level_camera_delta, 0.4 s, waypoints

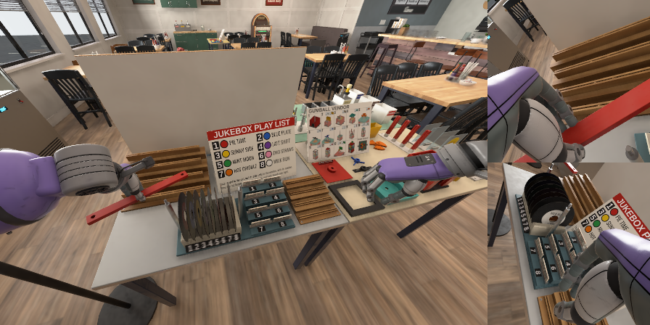R 335 337 239, -1 100 0, -90 0 44, 14, tips 16 32 125, 21 61 126, 4 61 126, -13 62 122. L -301 381 288, 3 100 4, 62 1 -78, 21, tips 15 -27 124, 21 -63 125, 4 -63 125, -12 -62 121. Base. Head 6 42. Camera 639, 0 67 74, 100 0 0

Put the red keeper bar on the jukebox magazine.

R500499500500500500501t500500500i500500500 L653504535503551499485t501481495i500510497m501504498r500502500 E500500
